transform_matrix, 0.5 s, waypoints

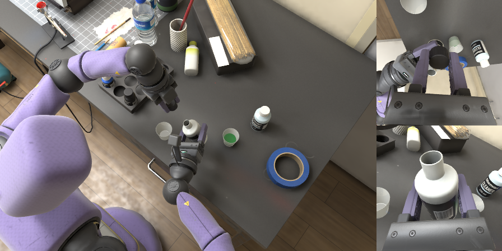R 441 -82 108, 90 42 -12, 43 -81 40, 43. L 434 -6 167, 14 -28 -95, 98 -9 17, 25. Camera 159 -294 920, 31 26 -91, 65 -76 0
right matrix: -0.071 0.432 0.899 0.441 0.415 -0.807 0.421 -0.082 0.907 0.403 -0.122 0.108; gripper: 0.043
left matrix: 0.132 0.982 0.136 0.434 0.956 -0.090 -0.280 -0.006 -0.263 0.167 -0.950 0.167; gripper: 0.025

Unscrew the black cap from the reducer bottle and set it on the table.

right matrix: 0.077 0.530 0.844 0.446 0.205 -0.837 0.507 -0.087 0.976 0.134 -0.173 0.098; gripper: 0.037
left matrix: 0.214 0.977 0.025 0.473 0.976 -0.212 -0.051 0.001 -0.045 0.035 -0.998 0.065; gripper: 0.000
